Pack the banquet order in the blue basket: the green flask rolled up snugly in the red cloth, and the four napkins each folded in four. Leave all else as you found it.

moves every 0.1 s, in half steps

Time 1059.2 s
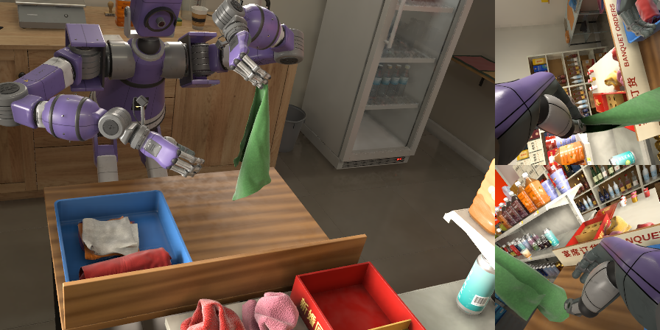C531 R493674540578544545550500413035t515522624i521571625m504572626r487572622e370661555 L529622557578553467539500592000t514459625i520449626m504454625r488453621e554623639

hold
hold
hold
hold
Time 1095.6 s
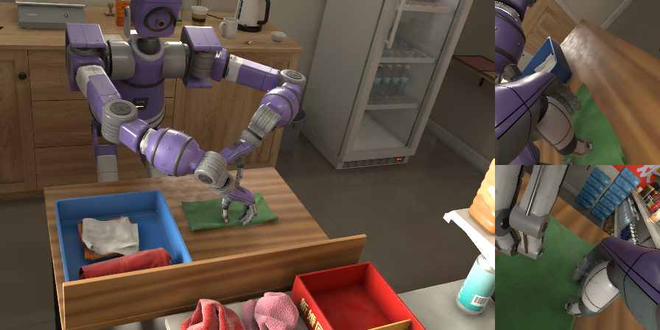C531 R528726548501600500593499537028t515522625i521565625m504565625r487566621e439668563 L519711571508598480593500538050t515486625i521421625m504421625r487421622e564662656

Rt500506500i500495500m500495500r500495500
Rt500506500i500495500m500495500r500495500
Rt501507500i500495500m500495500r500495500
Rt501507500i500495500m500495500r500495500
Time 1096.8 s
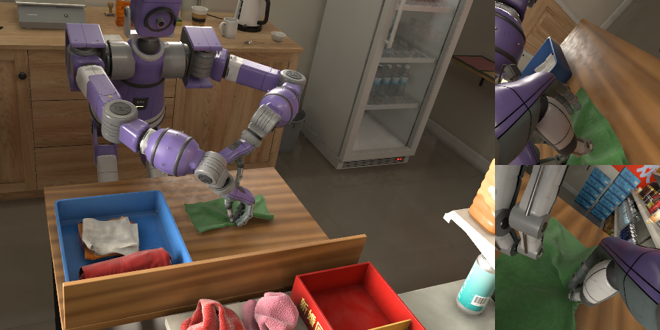C531 R528726548501600500593499537000t514538625i521549625m504550625r487547622e439668563 L519711571508598480593500538050t515486625i521421625m504421625r487421622e564662656

Rt502520492i499490496m501494497
Rt503516494
Rm500497498
hold
hold
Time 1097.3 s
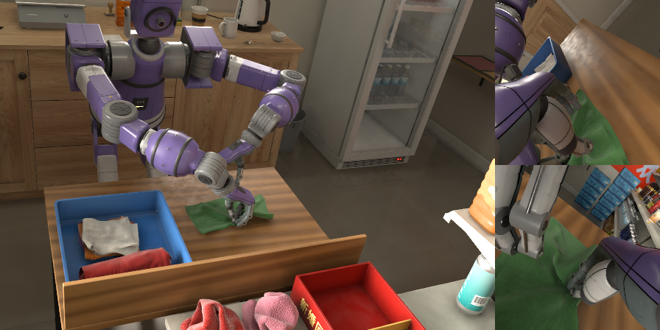C531 R528726548502600500593498537000t514543623i522549625m504548625r487547622e439668563 L519711571508598480593500538050t515486625i521421625m504421625r487421622e564662656

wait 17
R500496500
R500488500e498486496
R500482500
R498478499
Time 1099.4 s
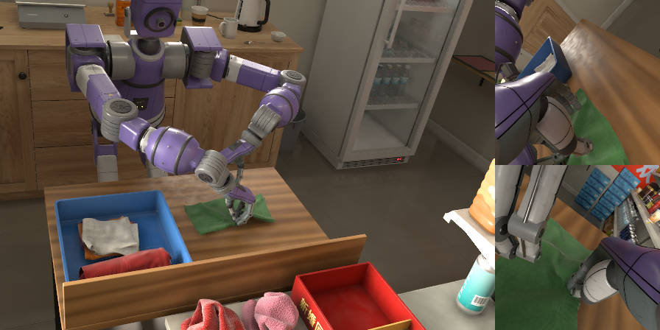C531 R528724547501600500593499537000t514544623i522549625m504548625r487547622e439666562 L519711571508598480593500538050t515486625i521421625m504421625r487421622e564662656

R499476502
R500474500
R500470500
R500466500i498492496m500497498r500504500
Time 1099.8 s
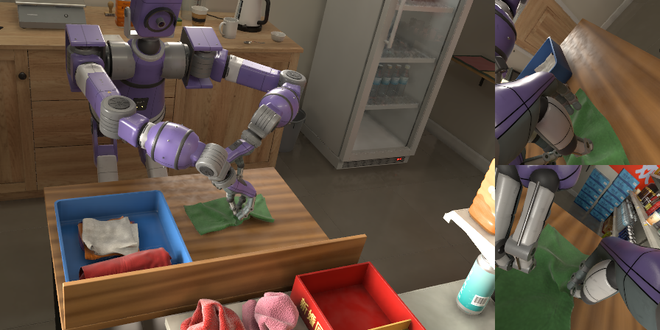C531 R528719548501600500593499537000t514544623i522549625m504548625r487547622e438663561 L519711571508598480593500538050t515486625i521421625m504421625r487421622e564662656

R498464499499500502500
R498462499t502510496i498493497m500498499
R498460499t501500499i499498499m500501500
R498460499t501499499i499499499
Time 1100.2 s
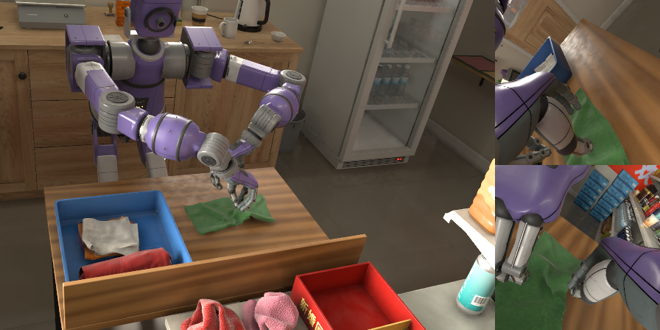C531 R528711547501600500593499537000t514543623i522550625m504549625r487551622e437659561 L519711571508598480593500538050t515486625i521421625m504421625r487421622e564662656

R497474500500500503500i499499500
R500490500t501501500
hold
Ri500498499m500499500
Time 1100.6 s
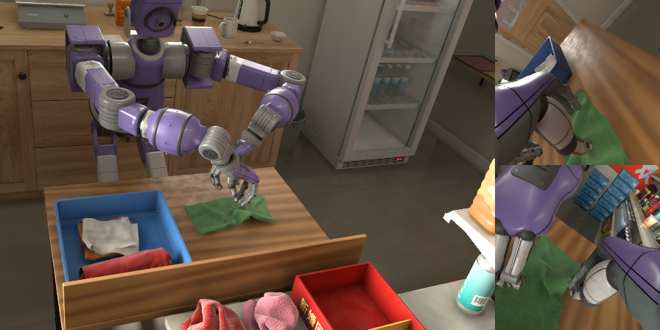C531 R528707547500600500593500537000t514542623i521551626m504550625r487551622e438657561 L519711571508598480593500538050t515486625i521421625m504421625r487421622e564662656

hold
R499504502501500498500t501494501i500506501m500507501r500507501
R499508502501500496500t500481501i502520502m500516501r500515501
R499510502t500474501i501523501m500526501r500526501
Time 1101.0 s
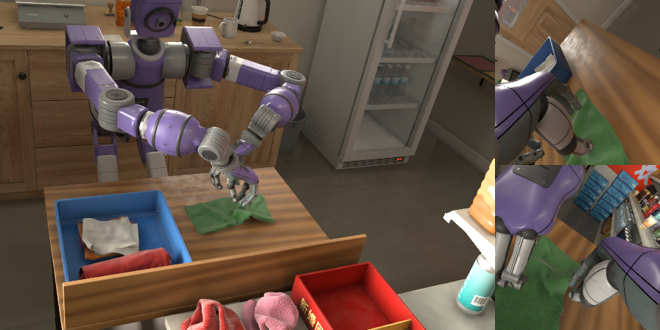C531 R528708548501600500593499537007t514535624i522558627m504557625r487558622e437658560 L519711571508598480593500538050t515486625i521421625m504421625r487421622e564662656

R502512501t500479500i499521499m500519500r500519499
R500516503i499513498m500514499e500502500
R500518503t501496500i499506499r500506499
R500516503
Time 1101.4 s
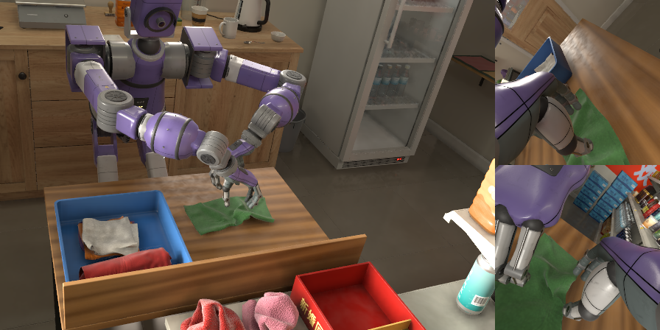C531 R528711548501600500593499537049t514514624i522579626m504578625r487577622e437659560 L519711571508598480593500538050t515486625i521421625m504421625r487421622e564662656

R500516503
R500516503
R500516503
R500516503
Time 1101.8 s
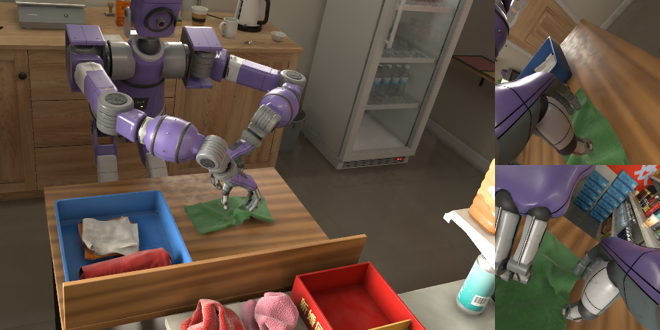C531 R528714548502600500593498537050t515514625i521579626m504579625r487580622e437661560 L519711571508598480593500538050t515486625i521421625m504421625r487421622e564662656

R500516503
R500516503
R500512503
R500510503
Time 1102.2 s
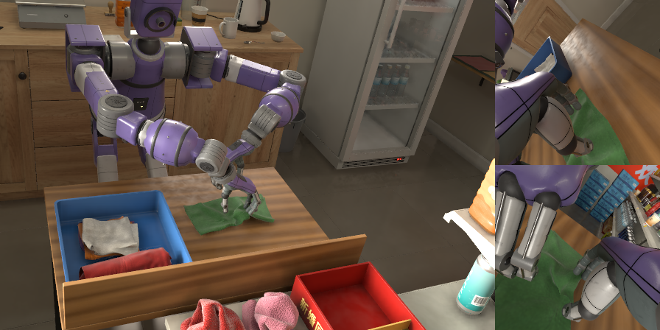C531 R528718549502600500593498537050t515514625i521579626m504579625r487580622e437662561 L519711571508598480593500538050t515486625i521421625m504421625r487421622e564662656

R499510502
R500516500
R500518500
R500520500
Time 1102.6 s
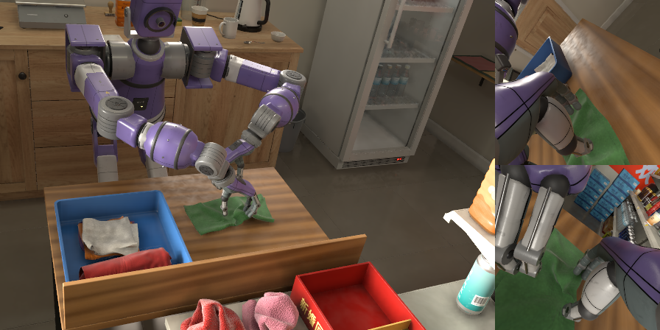C531 R528720549502600500593498537050t515514625i521579626m504579625r487580622e437664561 L519711571508598480593500538050t515486625i521421625m504421625r487421622e564662656

R500518500
R500518500
R500516500
R500514500
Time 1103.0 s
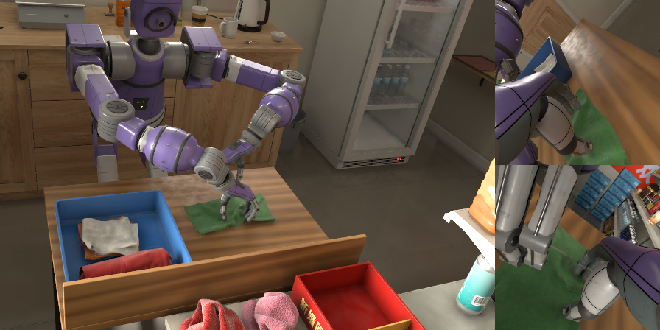C531 R528724549502600500593498537050t515514625i521579626m504579625r487580622e437666561 L519711571508598480593500538050t515486625i521421625m504421625r487421622e564662656

R500512500
R500510500
R500508500
hold
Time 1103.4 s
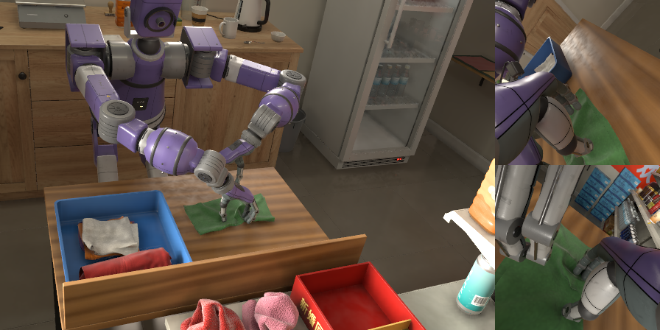C531 R528726549502600500593499537050t515514625i521579626m504579625r487580622e437667562 L519711571508598480593500538050t515486625i521421625m504421625r487421622e564662656

hold
Rt500501500
Rt500503500i500499500r500499500
Rt500507500i500495500m500496501r500495500
Rt500506500
Ri500494500m500495500r500495500
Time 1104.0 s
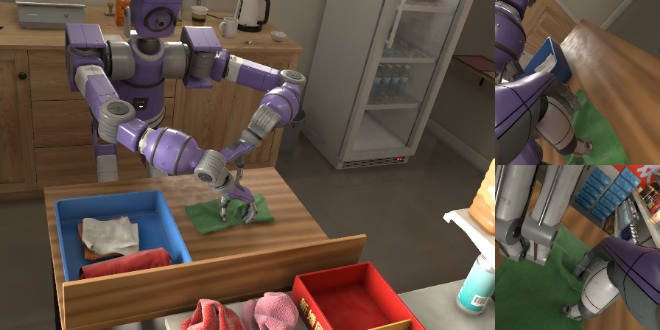C531 R528726549501600500593499537043t515517625i521575626m504576626r487576622e438667562 L519711571508598480593500538050t515486625i521421625m504421625r487421622e564662656

Rt500505500i500494500m500494500r500495500
Ri500494500m500494500r500495500
Rt500505500i500494500m500495500r500495500
Rt500505500i500494500m500494500r500495500
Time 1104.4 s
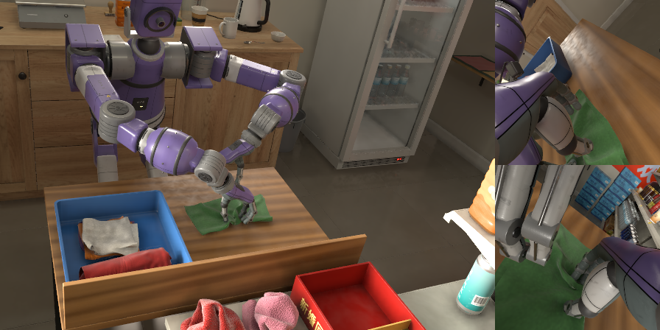C531 R528726549501600500593499537034t515519625i521568626m504569626r487569622e438667562 L519711571508598480593500538050t515486625i521421625m504421625r487421622e564662656

Rt500506500i500494500m500494500r500495500
Rt500506500i500493500m500494500r500495500
Rt501507500i500493500m500494500r500495500
Rt501507499i500493499m500494499r500495500
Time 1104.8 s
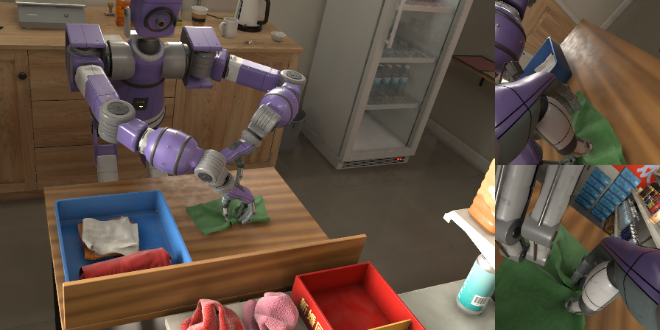C531 R528726549501600500593499537021t515524625i521560626m504561626r487563622e438667562 L519711571508598480593500538050t515486625i521421625m504421625r487421622e564662656

Rt501508499i500493499m500494499r500495500
Rt500507500i500494500m500494500r500495500
Ri500495500r500495500
Rt500506500i500494500m500495500r500495500
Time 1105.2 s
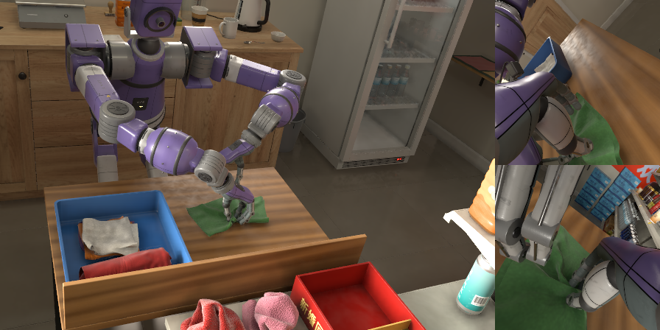C531 R528726549501600500593499537009t515530625i521553626m504555626r487557622e438667562 L519711571508598480593500538050t515486625i521421625m504421625r487421622e564662656

Rt500508500i500494499m500494500r500495500
Rt500508500i500495499m500494500r500494500
Rt500504499m500494500r500494500
Rt501511497i499495498m501497499r500494500
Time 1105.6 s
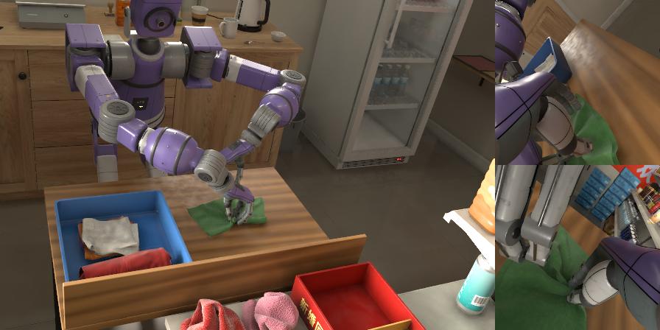C531 R528726549501600500593499537001t515533626i522549625m503549626r487549622e437667562 L519711571508598480593500538050t515486625i521421625m504421625r487421622e564662656

Rt502520494i498490496m501495497
Rt503527490i498486494m501493496
Rt503528490
Ri500485493
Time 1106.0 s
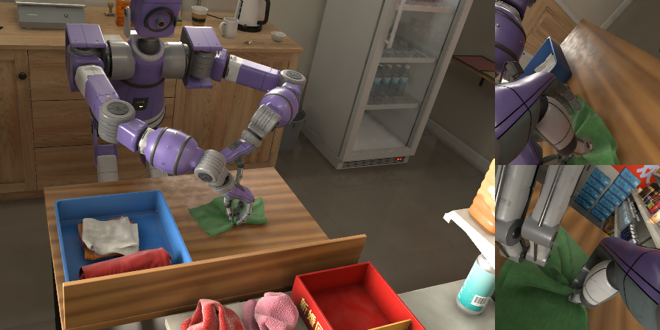C531 R528726550502600500593498537000t513534625i517549625m504549626r487547622e437667562 L519711571508598480593500538050t515486625i521421625m504421625r487421622e564662656

hold
hold
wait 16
R500500500
R500494500
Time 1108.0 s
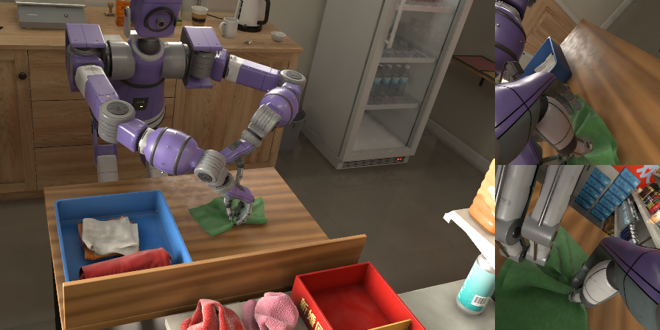C531 R528726549502600500593498537000t514535625i519550625m504550626r487547622e437667562 L519711571508598480593500538050t515486625i521421625m504421625r487421622e564662656

R500488500
R498482499
R500478500e498482496
R500478500e498480496
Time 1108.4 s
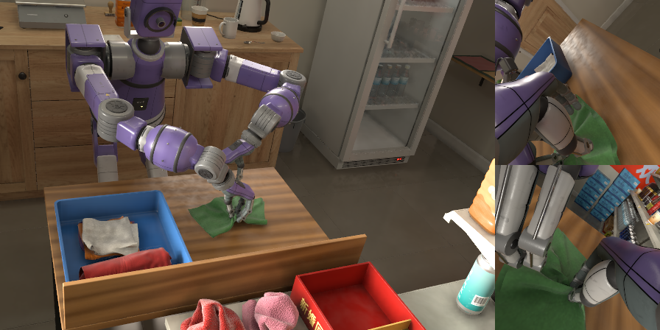C531 R528722549502600500593498537000t514535625i519550625m504550626r487547622e437665561 L519711571508598480593500538050t515486625i521421625m504421625r487421622e564662656

R500478500
R500476497
R500472497
R500470497500500503500
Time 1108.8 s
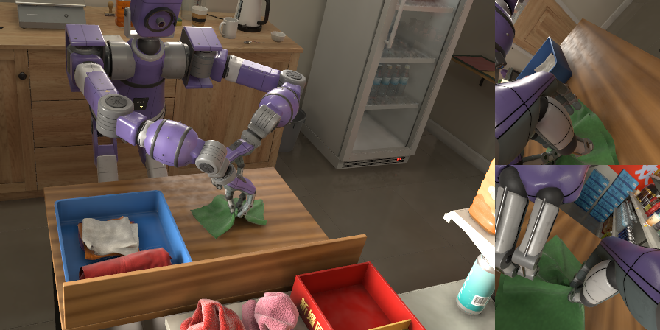C531 R528717549502600500593498537000t514535625i519550625m504550626r487547622e437662560 L519711571508598480593500538050t515486625i521421625m504421625r487421622e564662656

R500468497
R500466497
R501464496
R500464494
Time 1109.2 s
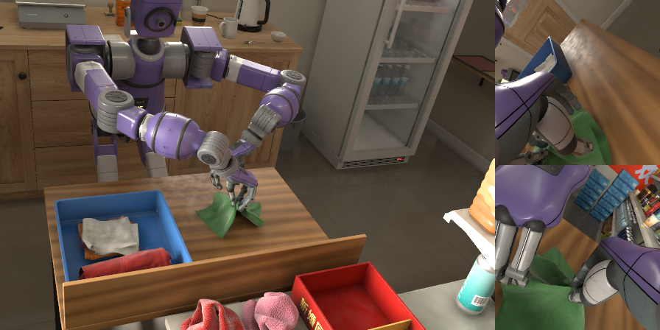C531 R528710548500600500593499537000t514535625i519550625m504550626r487547622e437658560 L519711571508598480593500538050t515486625i521421625m504421625r487421622e564662656

R500478497
hold
hold
hold
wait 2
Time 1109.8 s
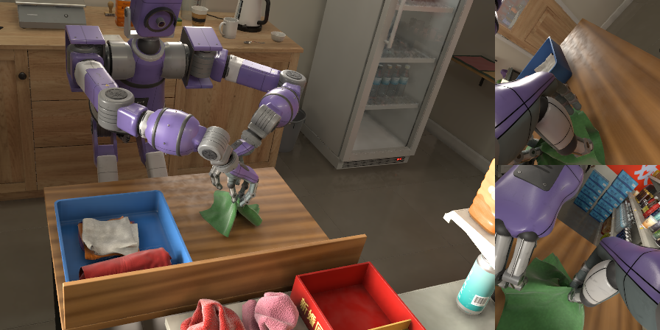C531 R528707548500600500593500537000t514535625i519550625m504550626r487547622e437657560 L519711571508598480593500538050t515486625i521421625m504421625r487421622e564662656

R500506500497500500500 L500502497t500496500i500503500m500502500r500503500
R500512500496500499500 L502506494503500500500t500494500i500505500m500505500r500505500
R500516500496500499500 L502508491r500506500
R500516500496500499500 L501508490t500496500i500504500m500505500
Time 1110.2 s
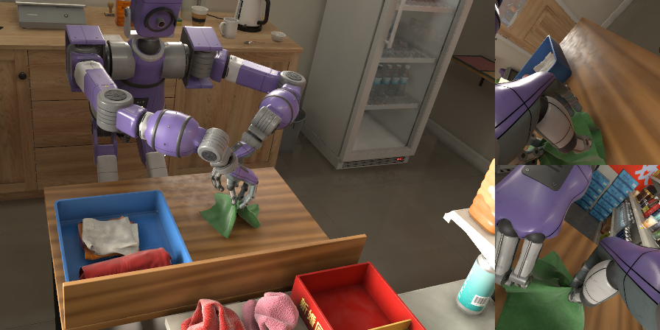C531 R528710548501600498593500538000t514535625i519550625m504550626r487547622e436658560 L519712570508598481593500537040t515481625i521425625m504426625r487426622e564663654

R500516500496500499500 L499506492502500501500t500496499i500502500m500501500
R500516500494500498500 L501506493t500499500m500501500e498498487
R498516499 L501506493502500501500t500496499i500502500m500501500e498498487
R498516499497500497500 L501506490502500501500t500490498i500506499m500503499e498500487
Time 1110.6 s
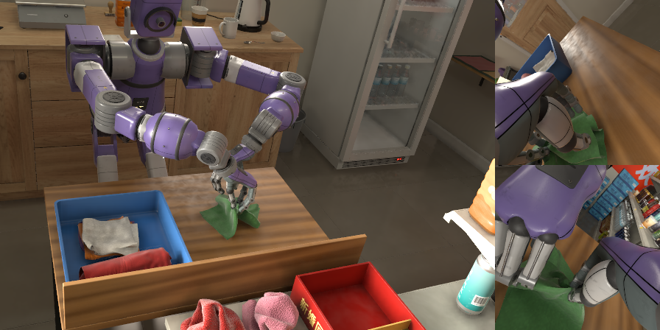C531 R528713548502600495593500537000t514535625i519550625m504550626r487547622e435659559 L519713568507598483593500537034t515477624i521428625m504427625r487427622e564663653

R500516500496500499500 L499508492t500498500i500501500m500501500e498504490
R500514500494500498500e495498496 L501508493503500500500t500504501e498502490
R500508500 Li500497501m500499501
R500504500
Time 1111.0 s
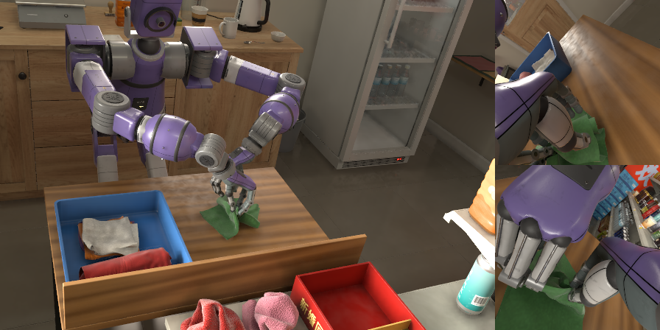C531 R528715547504600492593500537000t514535625i519550625m504550626r487547622e434659559 L520715567507598484593500537035t515478624i521428625m504428625r487427622e563663650

hold
hold
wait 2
L500504497497500500500t500502500i500498500m500498500r500498500
L501508496t500507500i500493500m500493500r500493500
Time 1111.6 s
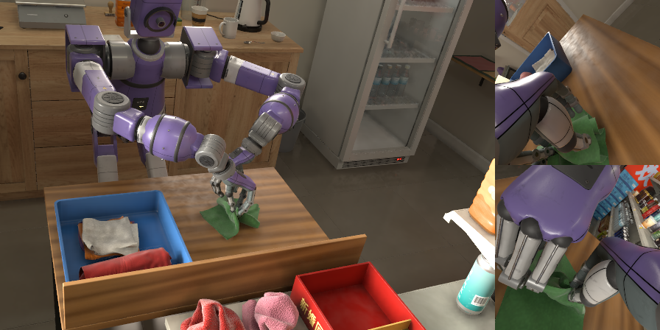C531 R528716547504600492593500537000t514535625i519550625m504550626r487547622e434660559 L520715567507598483593500537038t515479624i521426626m504426625r487426622e563663651

L502510494496500499500
L502510494
L501510496497500497500
L501512496497500497500t500501500
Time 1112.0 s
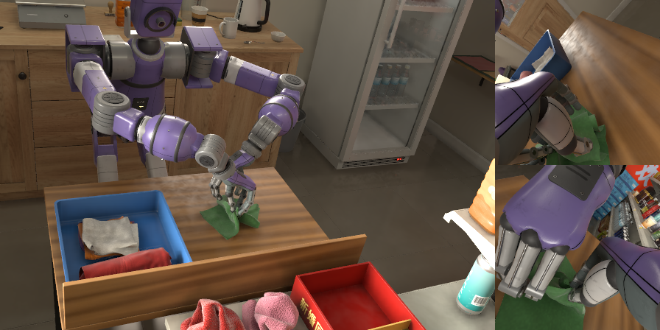C531 R528716547503600492593500537000t514535625i519550625m504550626r487547622e434660559 L520717566508598481593500537049t515485624i521421626m504421626r487420622e563664651

L500512497496500499500
L500512497
L500510497
L501510496
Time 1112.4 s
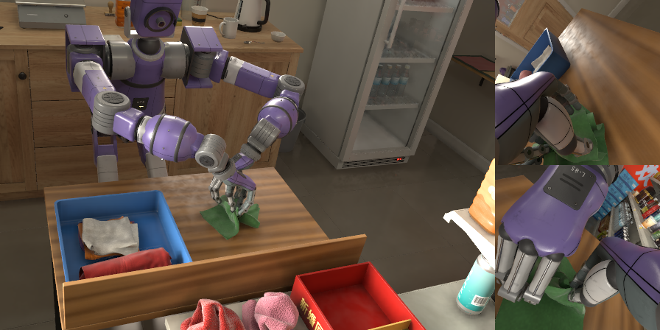C531 R528716548503600492593500537000t514535625i519550625m504550626r487547622e434660559 L520719565508597479593500537050t515486624i521421626m504421626r487420622e563665651

L503510497
L501512498
L501512498
L501512498
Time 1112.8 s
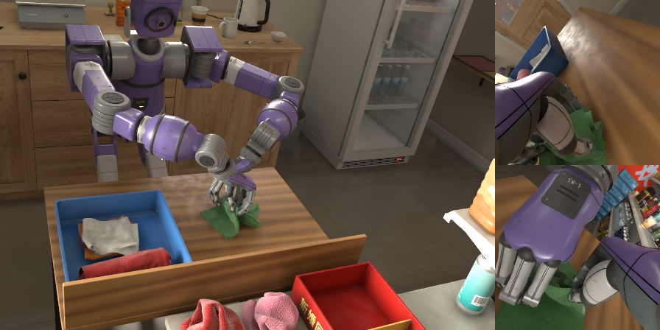C531 R528716548503600492593500537000t514535625i519550625m504550626r487547622e434660559 L520722565508597479593500537050t515486624i521421626m504421626r487420622e563666650

L503512497
L501512498
L501512498
L501510498
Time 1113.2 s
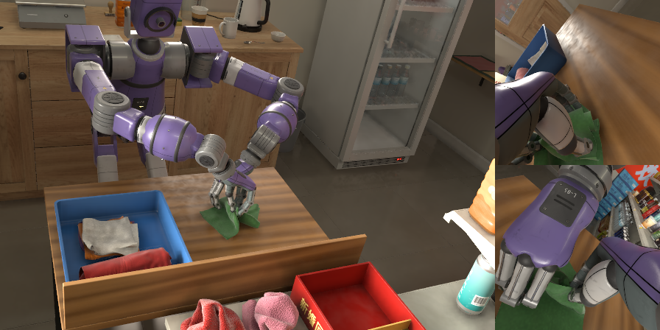C531 R528716547503600492593500537000t514535625i519550625m504550626r487547622e434660559 L521724564508597479593500537050t515486624i521421626m504421626r487420622e563667650

L500506500
L500502500
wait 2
Lt500497500i500503500m500503500r500503500
Lt500495500i500505500m500505500r500505500
